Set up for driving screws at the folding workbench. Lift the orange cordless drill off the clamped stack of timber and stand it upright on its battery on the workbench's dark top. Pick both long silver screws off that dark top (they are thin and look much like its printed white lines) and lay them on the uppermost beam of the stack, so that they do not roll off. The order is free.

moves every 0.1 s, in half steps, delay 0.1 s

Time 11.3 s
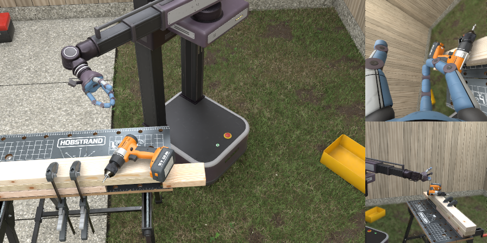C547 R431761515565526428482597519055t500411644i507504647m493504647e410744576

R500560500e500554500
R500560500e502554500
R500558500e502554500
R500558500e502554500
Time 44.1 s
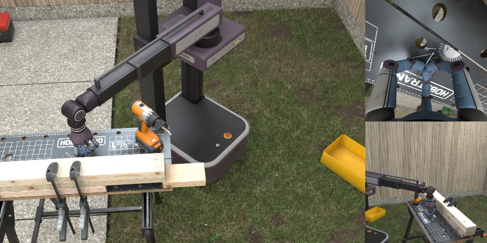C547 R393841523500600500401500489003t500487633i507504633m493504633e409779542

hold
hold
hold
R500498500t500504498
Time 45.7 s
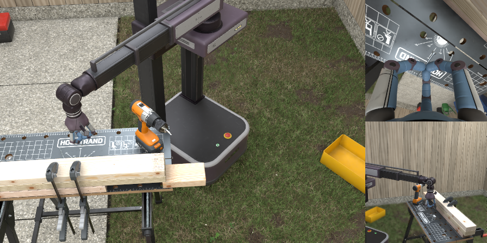C547 R393818523500600500401500489002t500490632i507504632m493505633e409758542

R500450500e500450500
R500468500
hold
hold
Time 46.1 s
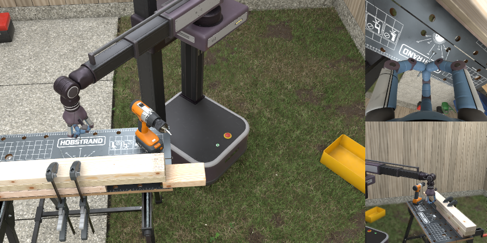C547 R393810523500600500401500489002t500490632i507504632m493505633e409749542

hold
R505500497495496503500
R510500492491492506500
R520498482483484513500
R528494473476476518500
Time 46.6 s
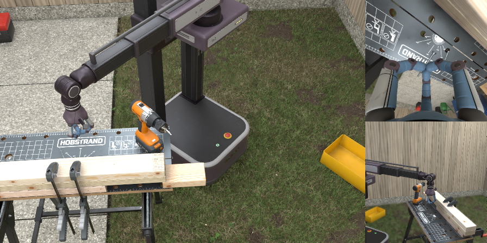C547 R393811523498600498401498487002t500490632i507504632m493505633e411749543

R536490464470468525500
R539482461467462530500
R544476456471460533500
R547472452475458534500
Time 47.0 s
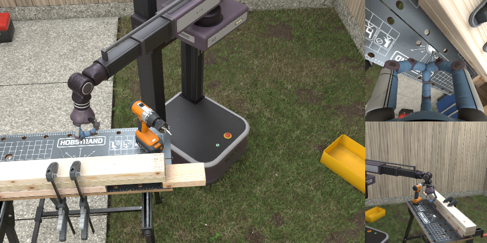C547 R399809516487597480406481471002t500490632i507504632m493505633e422749548

R550474445481454533500
R553480439490452531500
R556492436505448524500
R554506434519450516500
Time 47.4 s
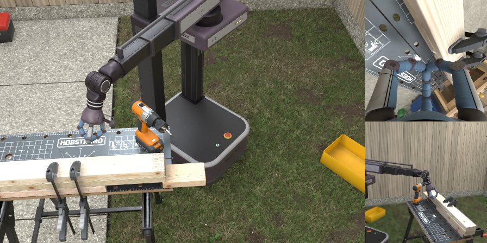C547 R407804506476590463423459451002t500490632i507504632m493505633e436749550

R550518435529452506500
R547526438537454497500
R542526445541456490500
R539524447542460484500
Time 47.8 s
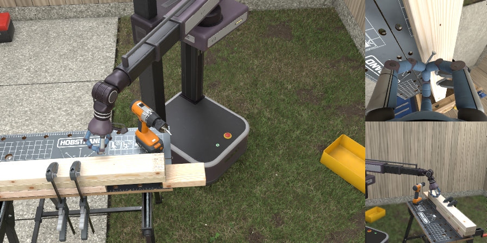C547 R417807495481594471445465424002t500490632i507504632m493505633e441749535

R534518454540464482500
R531512457537468481500
R523506470528476485500
R514502480518484490500
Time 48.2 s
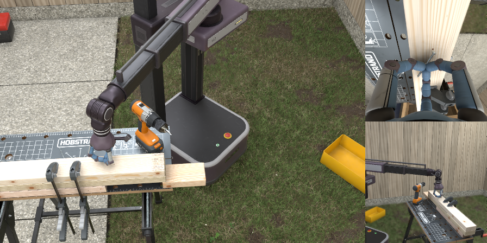C547 R424810487495600492463490408002t500490632i507504632m493505633e438749514

R508500491509492494500
hold
hold
hold
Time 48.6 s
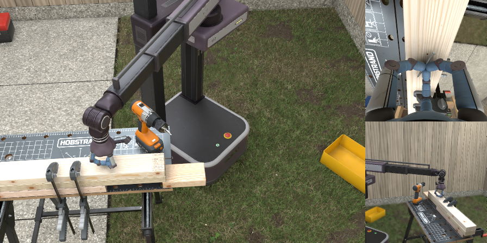C547 R426811485500600500469500405002t500490632i507504632m493505633e437749507

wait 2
R500502498
R500504498
R500506500
R500508500
